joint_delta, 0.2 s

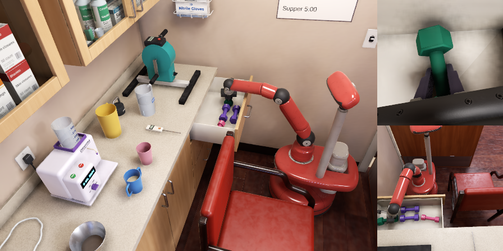R joints -8 27 -23 73 -18 71 71, 622 -175 706, 9 -49 -87, -98 -20 0, 26. Torso joints 153. Camera 291 1526 1969, 27 -70 -66, -95 -31 -7

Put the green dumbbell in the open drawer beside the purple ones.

R500500500503503498505540
